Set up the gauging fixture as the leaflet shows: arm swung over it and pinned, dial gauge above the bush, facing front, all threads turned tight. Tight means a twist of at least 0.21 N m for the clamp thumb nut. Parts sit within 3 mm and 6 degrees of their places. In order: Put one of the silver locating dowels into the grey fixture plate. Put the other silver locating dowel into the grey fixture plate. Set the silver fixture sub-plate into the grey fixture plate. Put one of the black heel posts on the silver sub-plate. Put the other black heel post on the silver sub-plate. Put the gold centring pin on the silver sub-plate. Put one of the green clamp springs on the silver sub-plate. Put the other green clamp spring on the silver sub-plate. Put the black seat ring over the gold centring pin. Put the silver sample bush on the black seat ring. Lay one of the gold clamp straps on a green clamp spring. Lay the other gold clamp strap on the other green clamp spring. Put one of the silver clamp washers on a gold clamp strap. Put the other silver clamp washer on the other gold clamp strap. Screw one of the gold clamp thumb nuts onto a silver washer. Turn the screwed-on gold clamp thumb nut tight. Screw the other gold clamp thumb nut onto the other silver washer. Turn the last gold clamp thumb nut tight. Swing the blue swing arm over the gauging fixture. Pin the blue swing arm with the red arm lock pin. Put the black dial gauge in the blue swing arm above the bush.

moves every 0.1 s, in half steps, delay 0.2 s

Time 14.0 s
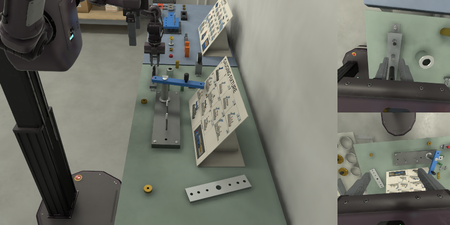C540 R479604458500600500502500600110e440536393 L489716602500600500600500497024e420623609

L497512497
L499504498
L499500498500500500500
hold
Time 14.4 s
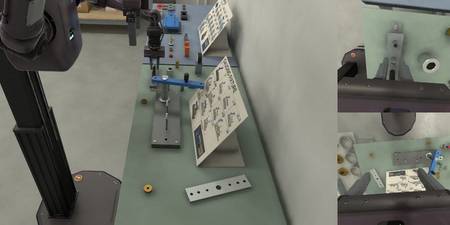C540 R479604458500600500502500600110e440536393 L489720602500600500600500497024e420625609

hold
hold
hold
hold
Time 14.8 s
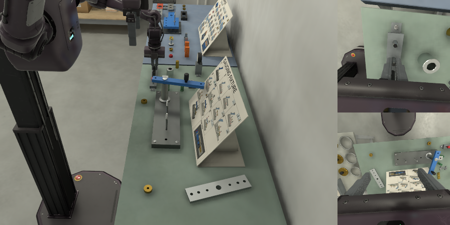C540 R479604458500600500502500600110e440536393 L489720602500600500600500497009e420625608

hold
hold
L495494497
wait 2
L497498497
hold
R497500497500500500462 L497496497
R498508486500496500500e495498497 L497484497
R501520473500490500500e484498490 L497466497
